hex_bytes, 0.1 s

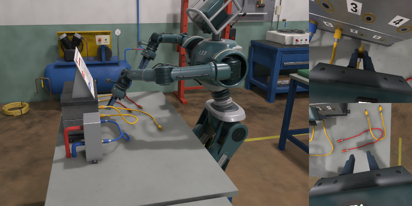R -78 447 1774, -45 86 -22, -45 0 89, 36. L -247 590 1463, -51 85 -12, -24 -1 97, 16. Base. Camera 1517, 0 36 93, 100 -1 0

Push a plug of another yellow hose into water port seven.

800800800800800800AC3800800800800800800ECB800800800
